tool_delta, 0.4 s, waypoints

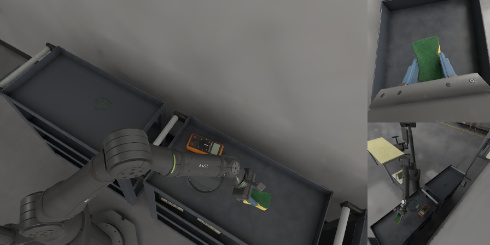R 340 996 283, 64 73 -24, -35 0 -94, 49. Camera 1102, 5 85 52, 100 -6 0

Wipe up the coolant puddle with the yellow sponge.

R498498494501500499499
